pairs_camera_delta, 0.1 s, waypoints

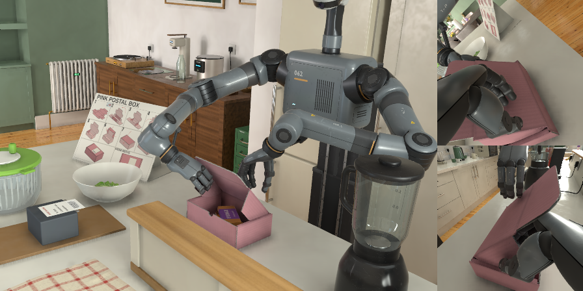R -45 120 1591, 41 66 63, 67 25 -70, 14, tips 17 29 123, 25 61 123, 6 59 124, -14 59 121. L 118 121 1490, -1 96 27, 75 19 -64, 30, tips 17 -23 124, 26 -70 125, 6 -70 125, -15 -70 121. Base. Camera 1644, 4 -95 -31

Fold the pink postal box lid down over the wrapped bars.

R: position x=-1 y=+0 z=+0 grip=+29 thumb thumb_x=+0 thumb_y=-14 thumb_z=+1 index index_x=+1 index_y=+16 index_z=+1 middle middle_x=+0 middle_y=+18 middle_z=+0 ring ring_x=-2 ring_y=+19 ring_z=+0 | L: position x=+0 y=+1 z=-1 rotation rx=+0.4 ry=-0.2 rz=-0.4 thumb thumb_x=+0 thumb_y=+0 thumb_z=-1 index index_x=+0 index_y=+1 index_z=+0 middle middle_x=+0 middle_y=+1 middle_z=-1 ring ring_x=+0 ring_y=-4 ring_z=+1 | base forward=+0 left=+0 turn_left=+0.0
